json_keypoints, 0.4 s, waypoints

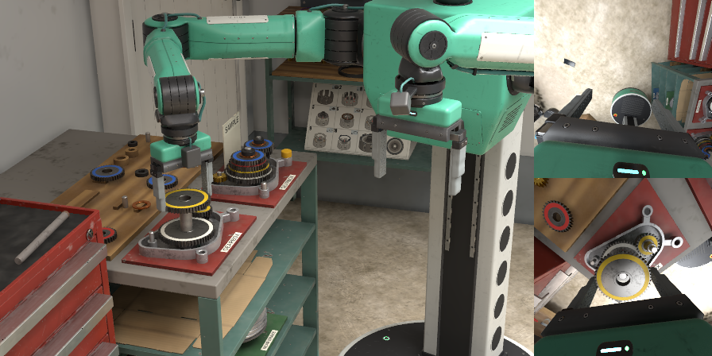R 594 -298 111, 0 0 -100, -96 28 -1, 96. L 675 236 307, 0 0 -100, 0 -100 0, 110. Base. Camera 1765 771 836, -74 -55 -40, -58 81 -3
{"right": {"points": [593.8, -298.0, 230.5, 649.9, -314.4, 110.8, 538.9, -282.2, 110.2]}, "left": {"points": [675.3, 236.3, 426.6, 675.1, 171.4, 306.5, 675.0, 301.4, 306.6]}, "base": [0.0, 0.0, 0.000]}

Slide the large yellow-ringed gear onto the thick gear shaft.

{"right": {"points": [593.6, -297.6, 214.9, 644.9, -312.8, 95.2, 543.5, -283.4, 94.6]}, "left": {"points": [675.1, 236.2, 426.6, 675.1, 171.3, 306.6, 674.9, 301.3, 306.7]}, "base": [0.0, -0.1, 0.000]}
